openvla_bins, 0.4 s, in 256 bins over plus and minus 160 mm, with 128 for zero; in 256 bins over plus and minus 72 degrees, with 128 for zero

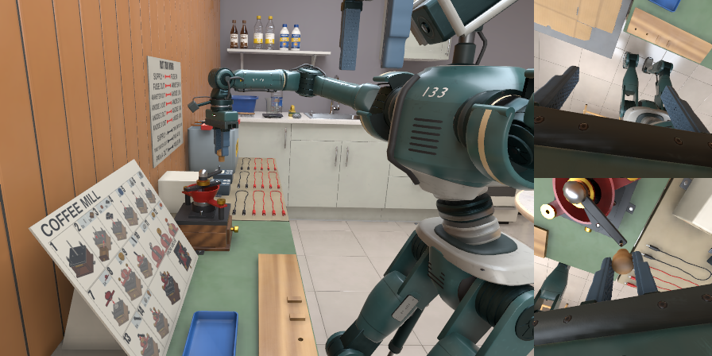R -136 -81 1091, -3 96 27, -63 -22 75, 26. L 118 -140 428, -3 96 27, -17 -27 95, 110. Base. Camera 1224, 3 -96 -26

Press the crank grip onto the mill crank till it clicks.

125 133 127 128 128 128 1 128 128 128 128 128 128 255 128 128 128
